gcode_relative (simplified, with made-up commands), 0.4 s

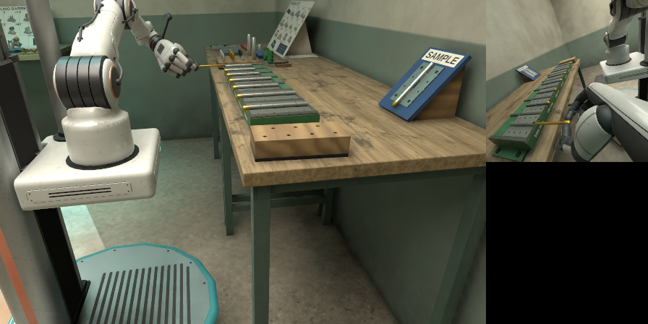R 331 577 861, 82 -7 -57, -9 -100 0, 0, tips 25 52 153, 26 79 156, 9 64 89, -15 61 80, -31 60 72. Base. Camera 286 -826 1118, 13 89 -43, 99 -16 -2

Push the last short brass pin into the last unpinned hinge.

G91 G1 X8.2 Y-3.3 Z-5.1
